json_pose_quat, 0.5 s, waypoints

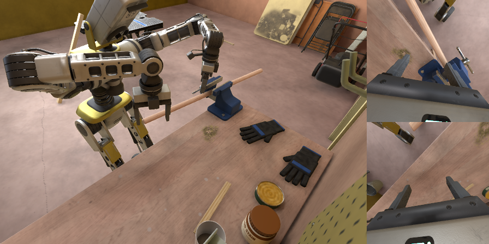R 406 -150 218, 1 0 -100, 66 75 0, 89. L 408 200 180, -6 -8 -99, -46 89 -4, 89. Camera 766 -557 708, -37 63 -68, 83 55 6
{"right": {"position": [0.406, -0.150, 0.218], "rotation": [0.004, 0.350, 0.937, -0.001], "gripper": 0.089}, "left": {"position": [0.408, 0.200, 0.180], "rotation": [0.041, 0.235, -0.971, 0.032], "gripper": 0.089}}

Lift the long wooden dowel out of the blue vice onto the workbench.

{"right": {"position": [0.339, -0.065, 0.187], "rotation": [-0.002, 0.637, 0.771, 0.002], "gripper": 0.068}, "left": {"position": [0.389, 0.224, 0.160], "rotation": [0.078, 0.440, -0.893, 0.058], "gripper": 0.068}}
